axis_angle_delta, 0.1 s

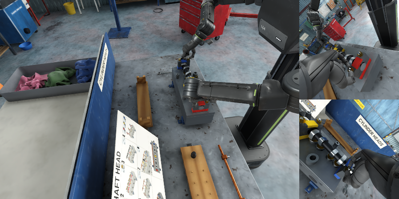R 446 -178 180, 1 0 -100, 99 12 1, 4, tips 15 27 91, 16 50 92, 6 38 53, -9 36 47, -18 35 43. L 500 177 180, 0 0 -100, 42 91 0, 5, tips 15 -26 91, 15 -49 92, 5 -38 54, -8 -36 48, -18 -35 43. Base. Camera 710 674 773, 0 -68 -73, -99 9 -9

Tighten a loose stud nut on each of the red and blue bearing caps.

right position: 0.0 0.1 -0.1; rotation: -0.01 0.02 1.00 22.5; gripper: 0.7; thumb: 0.0 -0.2 0.0; index: 0.0 0.2 0.0; middle: 0.0 -0.1 0.1; ring: 0.0 0.0 0.0; little: 0.0 0.0 0.0
left position: 0.1 0.1 -0.1; rotation: 0.00 0.00 1.00 22.5; gripper: 0.7; thumb: 0.0 0.2 0.0; index: 0.0 -0.2 0.0; middle: 0.0 0.1 0.0; ring: 0.0 0.0 0.0; little: 0.0 0.0 0.0
base: 0.0 0.0 0.0
